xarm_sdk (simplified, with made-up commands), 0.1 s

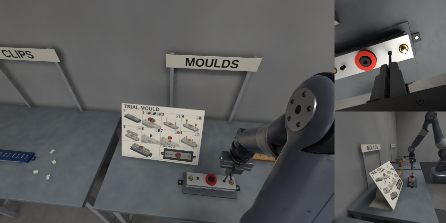R 376 -9 148, -3 0 -100, 12 -99 0, 4. Base. Camera 21 173 796, 70 17 -69, 24 -97 0
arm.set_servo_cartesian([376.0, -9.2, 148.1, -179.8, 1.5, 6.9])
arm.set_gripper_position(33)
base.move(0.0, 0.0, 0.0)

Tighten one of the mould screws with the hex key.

arm.set_servo_cartesian([375.5, -8.9, 152.8, -179.8, 1.5, 19.4])
arm.set_gripper_position(3)
base.move(-0.1, 0.0, 0.0)
